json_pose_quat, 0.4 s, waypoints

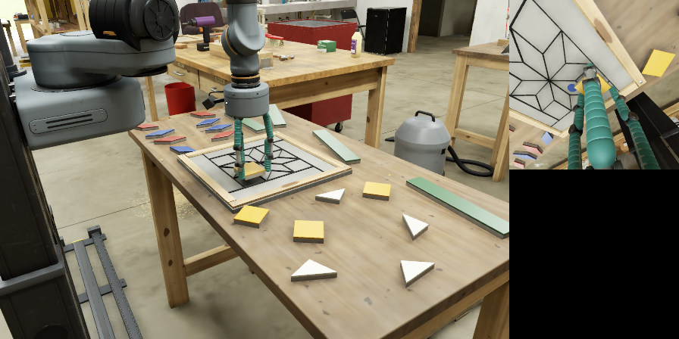R 394 -20 51, 0 0 -100, 1 -100 0, 67. Base. Camera -17 -776 451, 44 79 -43, 86 -50 -4
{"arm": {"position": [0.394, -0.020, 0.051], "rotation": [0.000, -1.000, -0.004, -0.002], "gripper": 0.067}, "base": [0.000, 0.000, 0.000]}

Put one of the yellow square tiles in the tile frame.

{"arm": {"position": [0.393, -0.021, 0.045], "rotation": [0.000, -1.000, 0.001, -0.002], "gripper": 0.064}}
